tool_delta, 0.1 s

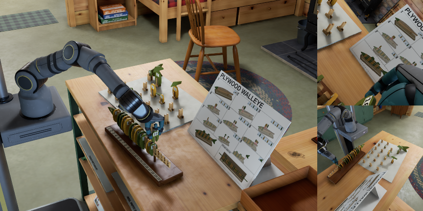R -12 909 1240, 0 100 0, 81 -1 58, 15, tips 12 20 104, 12 57 105, 6 38 53. Base. Camera 1059, 0 53 85, 100 0 0

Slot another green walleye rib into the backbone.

R491498511500499503485t501519495i503481494m500500500
